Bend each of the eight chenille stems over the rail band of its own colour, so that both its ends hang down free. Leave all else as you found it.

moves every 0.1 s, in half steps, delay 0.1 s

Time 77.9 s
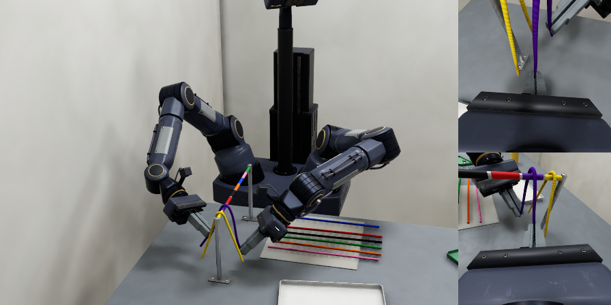C523 R485700596564536433438473426003e457641704 L503710591426565486493514599003e606664651

R534500490487500461500 L459500514509500536500
R528498495490500466500 L470496511509500529500
R499498504498500491500 L515494498501500504500
R470494513504500518518 L562494483494500482518
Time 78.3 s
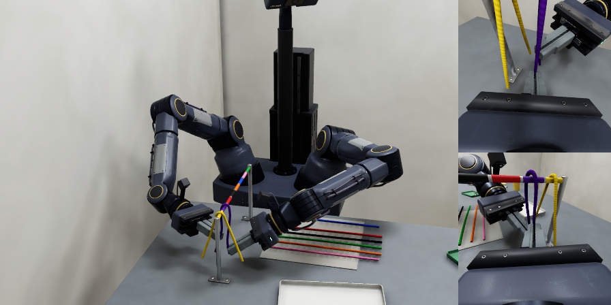C523 R492701594571513431432485428003e451650701 L495711594412547490491505599003e609677648

R470492513505500522500 L557490486493500480500
L524496496
hold
L499500502
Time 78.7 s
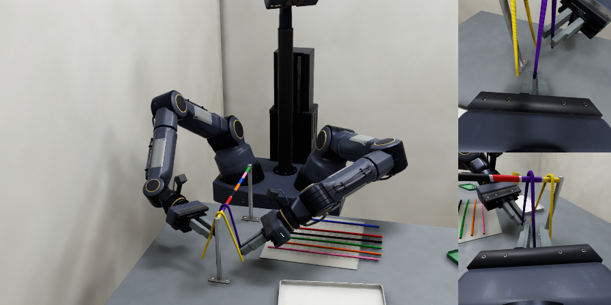C523 R487700596569521431434481428021e452647703 L504710591417555488491509599015e611671650

hold
hold
hold
hold
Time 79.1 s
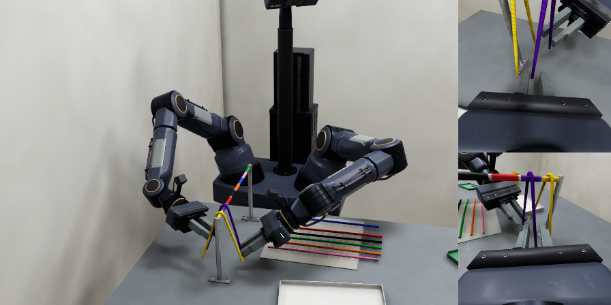C523 R487700595569522431434481427021e452647703 L504710591417555488491509599021e611671650

R480488522503500513500 L533488507500504485500
R461480539503502526500 L565480513500506469500e509446519
R457474546501506533500 L584472520498506460500e511430528
R465482536501508535500 L583480524498506460500e509434529
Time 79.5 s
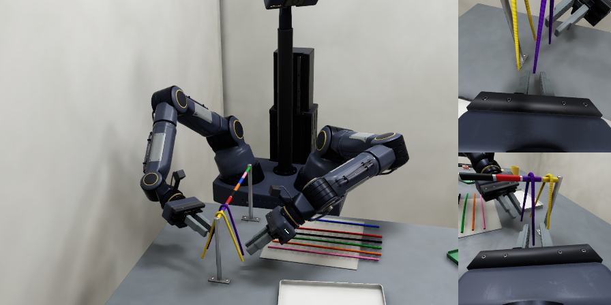C523 R483698599567528431435476428021e452641707 L510708592423563489494510599021e613665652

R473486524499508535500 L583480524498504460500e506438531
R479488517497510534500 L582482526498504460500
R484490514495512534500 L585484531499504458500
R486488513493512533524 L588486534501506459500
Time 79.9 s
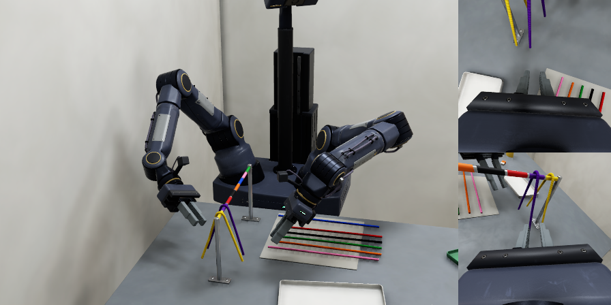C523 R477696604553543427439460432021e456631715 L527704596443582490501512599021e615652659

R485490510493510533500 L590488536500506461500
R485488510495510534500 L595492538498506460500e513458537
R484482512499510533500 L601496541498506460500e516462540
R480474513504510532500 L608496543500506461500e517462544
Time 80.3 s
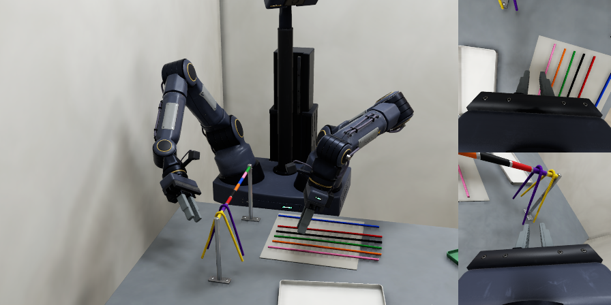C523 R474693607536550421445443439021e460625721 L546702603468594491508512599021e617641667

R475464516513506528500 L610500544500508463500e518462548
R470452519521500522500 L614504545500508463500e519462553
R470450521530496512500 L614508547499508465500e519466553
R468452520534494505500 L614512547499508465500e517468554
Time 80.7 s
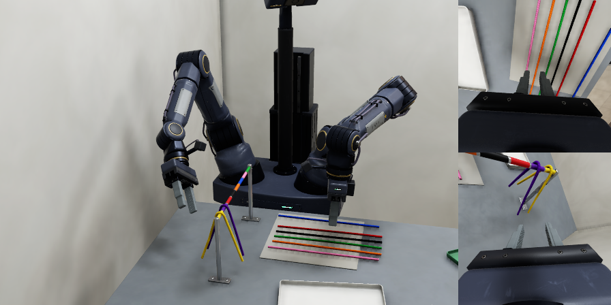C523 R469686609522562425455438436045e472618724 L569702612493599491516510598021e622633678

R470452521535494501500 L610520546499510465500e513472551
R465448522535492501500 L606528545499510465500e509476544
R465444524534488505500 L589540538499508467500
R462444525531486508500 L572548532499506471500
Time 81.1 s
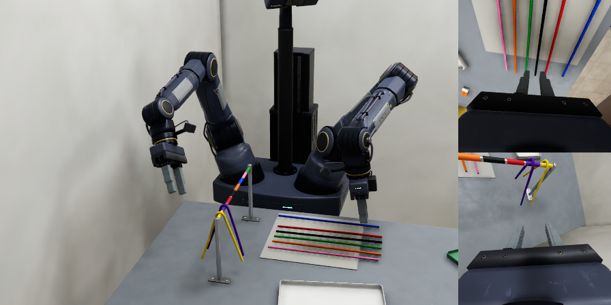C523 R463676614523579443460455420045e477620720 L592706620518598489525506597021e625626689

R476464519519492507500 L540534519501504482500
hold
R499498504500498500500
L498498501
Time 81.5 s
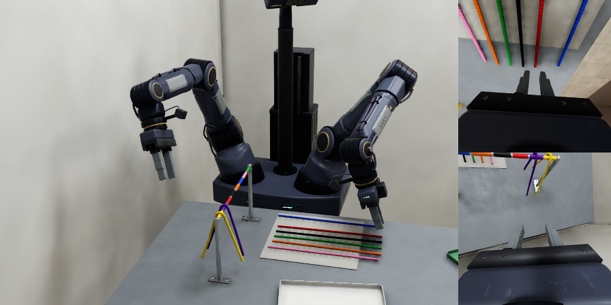C523 R457669617522588457466466412045e476624714 L602713624531594488528503596021e625625690

hold
hold
L499498502
R502500501 L499510502
L499532502
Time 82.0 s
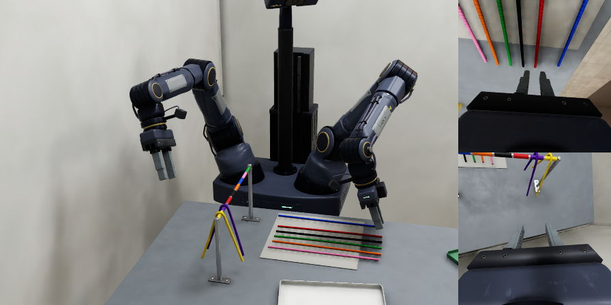C523 R457669617523587457467465412045e475624714 L602713624531594488528503596021e625625690

R502500499 L499544502
L501536502
L499522502498500499479
L499510502
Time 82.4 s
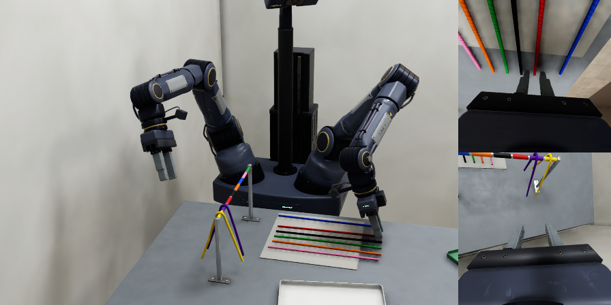C523 R458669616523587457467465412045e475624713 L602721624531594488528503596021e625628687

hold
hold
hold
hold
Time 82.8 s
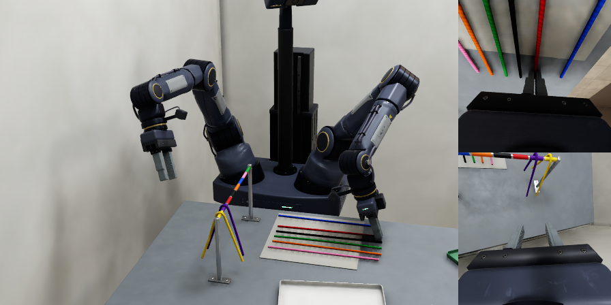C523 R458669616523587457467465412045e475624713 L602722624531594488528503596003e625628686

hold
L490466489498498514500
L479434478497498526500e511488530
L466414466494498531500e509490527
L455414459492498529500e503496513
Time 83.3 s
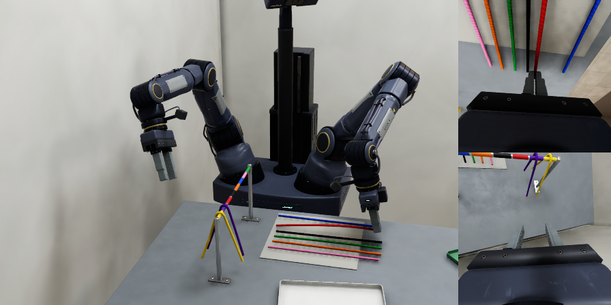C523 R458669616523587457467465412045e475624713 L599714621520597487527508596003e626627689

L446412455491498527500e497500497
R499500502 L438412452491498525500
R504500501501500502500 L429422454490496520500
R506502500501500504500 L419430454490496516500
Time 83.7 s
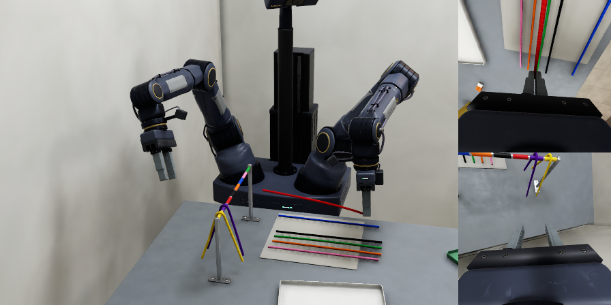C523 R458669616523587457467465412045e475624713 L588696611502598481523518596003e626626690

R511502499501500504500 L410440455491496510500
R511502499502500507500 L406452458490498506500
R514502495502500509500 L399462461489498501500
R516504494502500509500 L400470465490496497500e439522440
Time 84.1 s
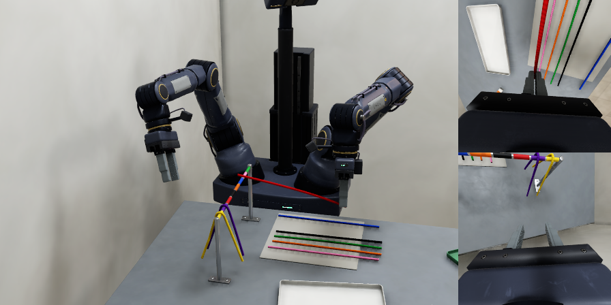C523 R460670615519589458469465412045e477624713 L569685602496597475519525595003e620629681

R520506495503500511500 L395478468491498495500e429524440
R522508494503500513500 L396484470491498494500e421524446
R527510491504500518500 L401492476489498493500e417522455
R534512488507500520500 L403500482490498491500
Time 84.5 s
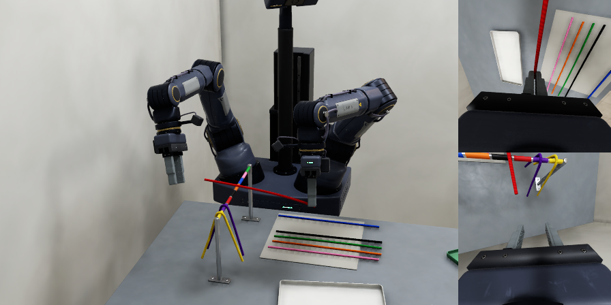C523 R464671614511591460472464411045e482624711 L547681595500595470518530594003e605633670

R541516484508500525500 L414512489492500492500
R541518484507500527460 L428520497494500492500
R530512489505500520460 L460518502495500495500
R513504497501500511460 L487508503
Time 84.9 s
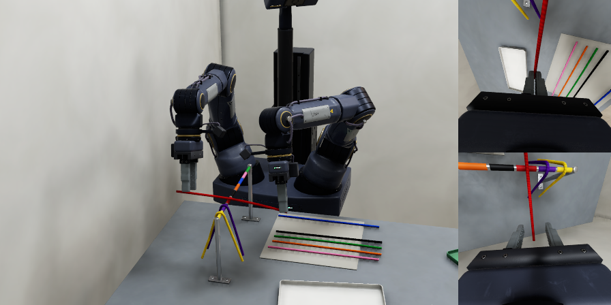C523 R472675610495594465478465409045e492627707 L531684594506593465519533592003e589637664

R503500503501500504500
R501500502500500500466
R499498502500500500500
hold
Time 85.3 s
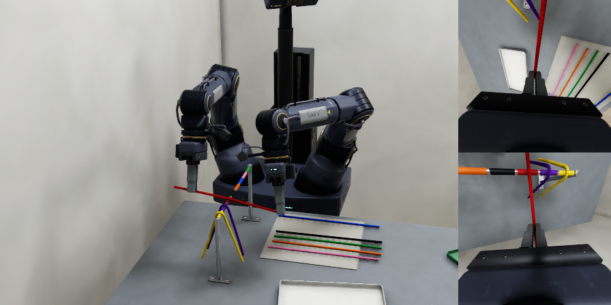C523 R473675610493594466479465409004e494627706 L530685594506593464520534592003e588637664

hold
hold
hold
R499516502496500484500 L495518503503500513500
R499534502492500469500 L490536506507500527500
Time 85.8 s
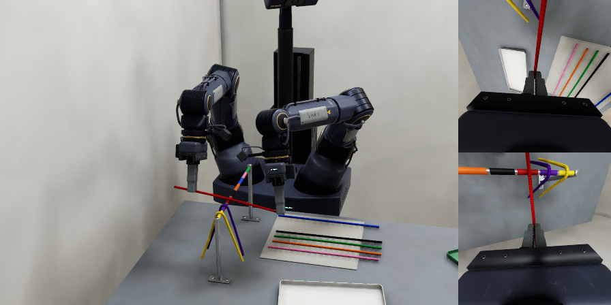C523 R473675610493594466479465409003e494627706 L530685594505593464520534592003e588637664

R501540502487500461500 L486546507510500534500
R506540502487500461500 L481544507509500536500e548524484
R510538501489500462500 L477542508509500536500
R513536499489500462500 L477540508510500534500
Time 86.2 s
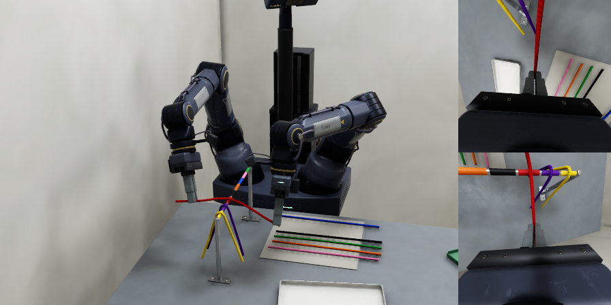C523 R474684610518589458469465412003e486625709 L527694594483594470511532594003e596640662

R515534498490500460500 L472536511510500534500
R517532498489500462500 L470532511510500534500
R519532497488500460500 L468532512509502536500
R524528496487500461500 L468530512510502534500
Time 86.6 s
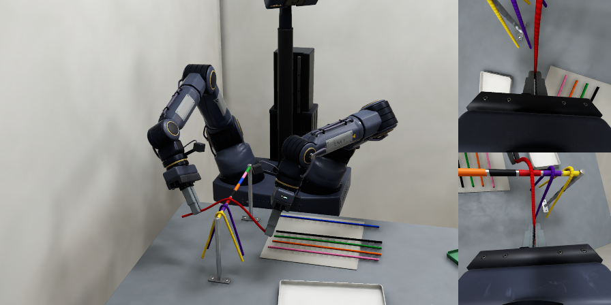C523 R477691609541578452460468414003e476626710 L521702596461589477504526596003e604645659

R526526495487500461500 L464526511510500534500
R529524493489500462500e463528484 L461524513510500534500e526552480
R529520493489500462500e465532482 L461520513509500536500e528558481
R531518494489500462500 L461518513509500536500e524558481
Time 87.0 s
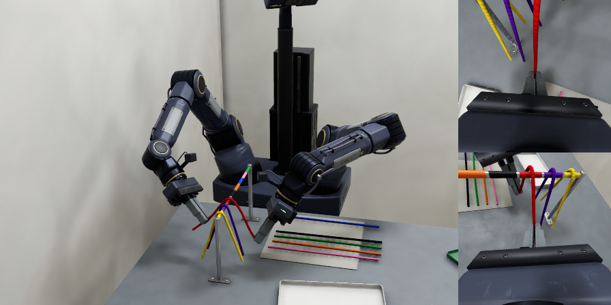C523 R482697607560559446451474417003e467630709 L513708599441579484499520598003e610654656

R531514494489500462500 L459512514510500534500e519558482
R533512494488500460500 L459510514510500534500
R535508493487500461500 L459506514508500533500
R533506492487500461500 L459506514507500535500
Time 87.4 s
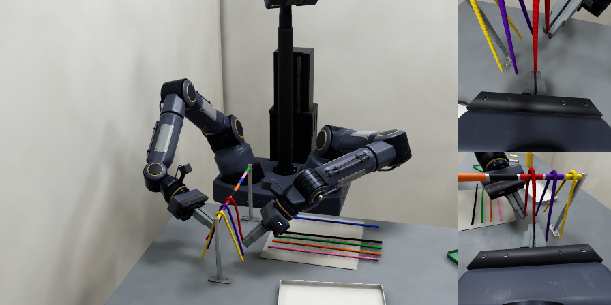C523 R489700605573536442445481419003e459637706 L505711601423563489495512599003e614665652

R535502493489498462500 L457500513509500536500
R526500495490500466500 L466498510509500529500
R497494503498500493500 L518494496501500504500
R470494513504500518518 L562492485494500482518e523472514
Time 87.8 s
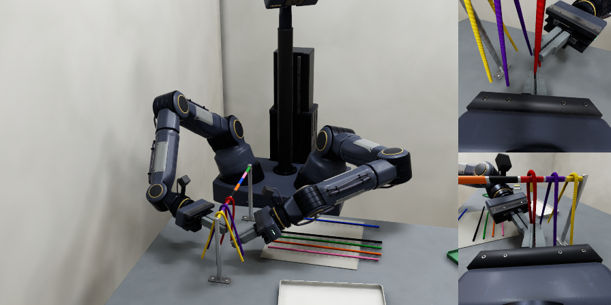C523 R495701603579514441442489420003e453646702 L498711603412546492493505600003e616678650

R470492511505500520500 L559492489493500480500
R486498505504500509500 L524498496
hold
hold
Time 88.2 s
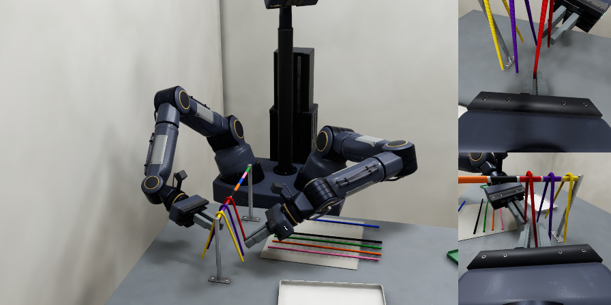C523 R490700605577523441443486419021e454643704 L507710600417555490494509599013e620674652

hold
hold
hold
hold
